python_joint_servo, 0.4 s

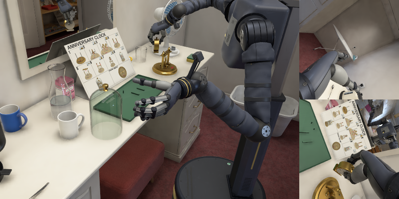R joints 74 81 -85 134 41 -71 49, 450 -339 227, 5 -30 -95, 99 13 1, 21, tips 16 29 124, 24 65 125, 6 65 125, -10 43 56, -22 42 51. L joints -10 25 33 130 -20 -53 138, 447 562 390, 97 20 12, 19 -98 10, 96, tips 15 12 123, 21 -106 124, 4 -106 125, -13 -107 122, -28 -104 102. Torso joints 735. Camera 372 1229 762, 5 -86 -51, -99 -9 5
right.servo_j([1.297, 1.405, -1.488, 2.340, 0.716, -1.240, 0.860])
right.gripper.move(0.021)
right.move_thumb(0.016, 0.029, 0.124)
right.move_index(0.024, 0.065, 0.125)
right.move_middle(0.006, 0.065, 0.125)
right.move_ring(-0.010, 0.043, 0.056)
right.move_little(-0.022, 0.042, 0.051)
left.servo_j([-0.175, 0.432, 0.580, 2.277, -0.343, -0.924, 2.403])
left.gripper.move(0.096)
left.move_thumb(0.015, 0.012, 0.123)
left.move_index(0.021, -0.106, 0.124)
left.move_middle(0.004, -0.106, 0.125)
left.move_ring(-0.013, -0.107, 0.122)
left.move_little(-0.028, -0.104, 0.102)
torso.move(0.735)

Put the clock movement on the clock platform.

right.servo_j([1.276, 1.546, -1.460, 2.359, 0.714, -1.346, 1.024])
right.gripper.move(0.006)
right.move_thumb(0.019, 0.061, 0.111)
right.move_index(0.022, 0.048, 0.119)
right.move_middle(0.005, 0.049, 0.118)
right.move_little(-0.021, 0.041, 0.051)
left.servo_j([-0.176, 0.432, 0.581, 2.278, -0.343, -0.925, 2.403])
